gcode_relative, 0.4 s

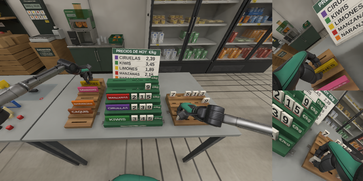R 448 -214 64, 6 3 -100, 99 10 7, 7, tips 15 36 124, 24 58 125, 6 58 125, -10 40 62, -21 40 56. L 649 423 130, 7 0 -100, -99 -14 -7, 22, tips 15 -28 125, 24 -65 126, 7 -65 125, -10 -40 66, -22 -39 59. Base. Head 6 38. Camera 116 9 543, 74 8 -67, 11 -99 -1

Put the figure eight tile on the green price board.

T1 G91 G1 X5.7 Y7.7 Z33.3 A0.0 B0.0 C0.0 S0.0
T1 M100 (ring) 0.1 0.9 -3.1
T1 M100 (little) -0.6 -0.5 -1.9
